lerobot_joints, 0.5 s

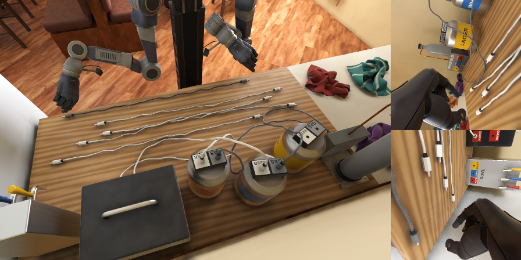R joints 62 13 24 105 36 -78 -111, 249 -637 95, 10 -76 -64, 98 17 -5, 13, tips 15 27 125, 15 66 126, 6 44 74, -10 40 66, -21 39 59. L joints -47 -5 -17 132 -75 -115 16, 299 175 145, 13 65 -75, -97 -8 -23, 12, tips 15 -28 124, 15 -66 125, 7 -44 74, -10 -40 66, -21 -39 59. Torso joints 565. Base. Camera 885 -253 736, -50 15 -85, 28 96 0
{"right_j1.pos": 61.6, "right_j2.pos": 13.4, "right_j3.pos": 24.4, "right_j4.pos": 105.4, "right_j5.pos": 36.2, "right_j6.pos": -77.6, "right_j7.pos": -110.5, "right_grip.pos": 13, "right_thumb_x.pos": 15.0, "right_thumb_y.pos": 27.4, "right_thumb_z.pos": 124.8, "right_index_x.pos": 15.1, "right_index_y.pos": 66.4, "right_index_z.pos": 125.6, "right_middle_x.pos": 6.2, "right_middle_y.pos": 43.5, "right_middle_z.pos": 74.0, "right_ring_x.pos": -9.7, "right_ring_y.pos": 40.3, "right_ring_z.pos": 65.8, "right_little_x.pos": -21.4, "right_little_y.pos": 39.2, "right_little_z.pos": 59.4, "left_j1.pos": -47.0, "left_j2.pos": -5.1, "left_j3.pos": -16.9, "left_j4.pos": 131.7, "left_j5.pos": -75.2, "left_j6.pos": -115.2, "left_j7.pos": 15.8, "left_grip.pos": 13, "left_thumb_x.pos": 15.1, "left_thumb_y.pos": -27.8, "left_thumb_z.pos": 124.3, "left_index_x.pos": 15.3, "left_index_y.pos": -66.0, "left_index_z.pos": 125.4, "left_middle_x.pos": 6.6, "left_middle_y.pos": -43.8, "left_middle_z.pos": 74.2, "left_ring_x.pos": -10.0, "left_ring_y.pos": -40.1, "left_ring_z.pos": 66.0, "left_little_x.pos": -21.1, "left_little_y.pos": -39.4, "left_little_z.pos": 59.3, "t1.pos": 565.3, "forward.pos": 0.0, "left.pos": 0.0, "turn_left.pos": 0.0}

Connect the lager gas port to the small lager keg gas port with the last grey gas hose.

{"right_j1.pos": 61.0, "right_j2.pos": 10.6, "right_j3.pos": 26.1, "right_j4.pos": 103.6, "right_j5.pos": 34.4, "right_j6.pos": -68.8, "right_j7.pos": -104.3, "right_grip.pos": 13, "right_thumb_x.pos": 14.6, "right_thumb_y.pos": 26.9, "right_thumb_z.pos": 124.8, "right_index_x.pos": 14.5, "right_index_y.pos": 65.8, "right_index_z.pos": 125.5, "right_middle_x.pos": 6.0, "right_middle_y.pos": 43.5, "right_middle_z.pos": 73.8, "right_ring_x.pos": -9.8, "right_ring_y.pos": 40.6, "right_ring_z.pos": 66.0, "right_little_x.pos": -21.3, "right_little_y.pos": 39.2, "right_little_z.pos": 59.5, "left_j1.pos": -36.8, "left_j2.pos": -21.8, "left_j3.pos": -28.1, "left_j4.pos": 129.1, "left_j5.pos": -73.5, "left_j6.pos": -109.8, "left_j7.pos": 19.4, "left_grip.pos": 13, "left_thumb_x.pos": 15.0, "left_thumb_y.pos": -27.3, "left_thumb_z.pos": 124.3, "left_index_x.pos": 15.5, "left_index_y.pos": -65.9, "left_index_z.pos": 125.2, "left_middle_x.pos": 6.6, "left_middle_y.pos": -43.9, "left_middle_z.pos": 74.4, "left_ring_x.pos": -10.1, "left_ring_y.pos": -40.1, "left_ring_z.pos": 65.5, "left_little_x.pos": -20.8, "left_little_y.pos": -39.4, "left_little_z.pos": 59.4, "t1.pos": 564.4, "forward.pos": 0.0, "left.pos": 0.0, "turn_left.pos": 0.0}
